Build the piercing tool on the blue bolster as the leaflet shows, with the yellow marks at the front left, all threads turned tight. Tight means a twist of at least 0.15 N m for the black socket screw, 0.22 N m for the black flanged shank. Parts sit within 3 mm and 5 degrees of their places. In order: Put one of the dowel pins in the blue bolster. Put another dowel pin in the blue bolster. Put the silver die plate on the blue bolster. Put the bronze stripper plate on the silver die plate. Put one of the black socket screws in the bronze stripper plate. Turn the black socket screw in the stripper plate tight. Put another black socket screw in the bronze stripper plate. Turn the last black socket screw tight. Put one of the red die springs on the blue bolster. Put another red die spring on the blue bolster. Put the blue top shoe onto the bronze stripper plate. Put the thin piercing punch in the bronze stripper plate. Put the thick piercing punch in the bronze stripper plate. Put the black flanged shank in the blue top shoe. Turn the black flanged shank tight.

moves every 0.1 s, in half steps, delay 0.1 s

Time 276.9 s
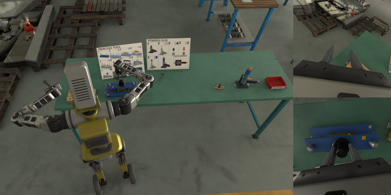C552 R443851560500600501405500470040e501800517 L308823524446553566577500564048e284808442

R500500500500478498500
hold
R500500500500500500460
hold
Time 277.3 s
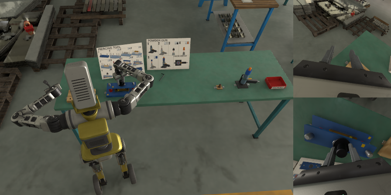C552 R443851560500600501417501444040e501800517 L308823524446553566577500564048e284808442

hold
R500500500
R500500500500508500500
R500500500500546500500
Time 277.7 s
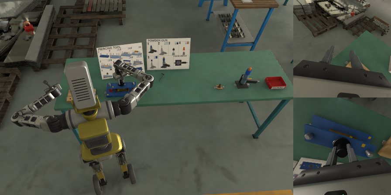C552 R443851560500600501417500444030e501800517 L308823524446553566577500564048e284808442

R500500500500584500500
R500500500500602500500e498496502
R500500500500606500500
R500500500500608500500
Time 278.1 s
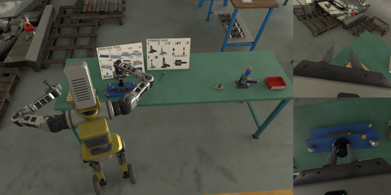C552 R443851560500600500400500493030e501800517 L308822524446553566577500564048e284808442

R500500500500608500500
R500500500502606500500
R500500500502606500500
R500500500502606500500
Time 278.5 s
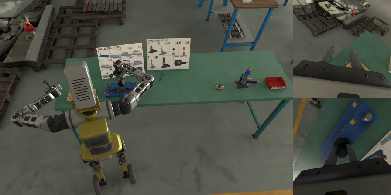C552 R443851560501600500426500567030e501800517 L308823524446553566577500564048e284808442

R500500500502606500500
R500500500502608500500
R500500500502608500500e498500502
R500500500502606498500
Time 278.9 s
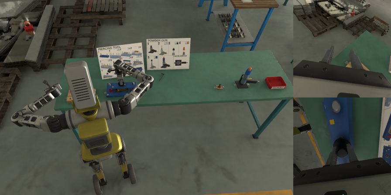C552 R443851560500600500497500600030e501801517 L308823524446553566577500564048e284808442

R500500500502606498500
R500500500502606498500
R500500500502606498500
R500500500502608498500
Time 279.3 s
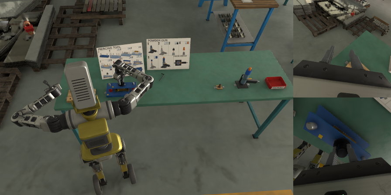C552 R443851560500600499569500572030e501802517 L308823524446553566577500564048e284808442

R500500500502608498500e498498502
R500500502502606498500
R500500502500606498500
R500500500500606498500
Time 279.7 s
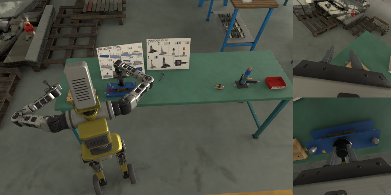C552 R443851560500600499600500500030e501802517 L308823524446553566577500564048e284808442

R500500500500608498500
R500500500500608498500
R500500500500606498500
R500500500500606498500
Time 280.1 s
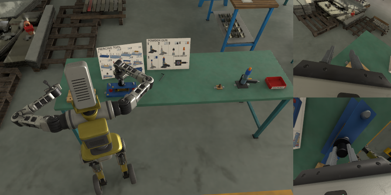C552 R443851560499600500569500428030e501804517 L308823524446553566577500564048e284808442

R500500500500606498500e500500500
R500500500500606498500
R500500500500600498500
R500500500500564498500
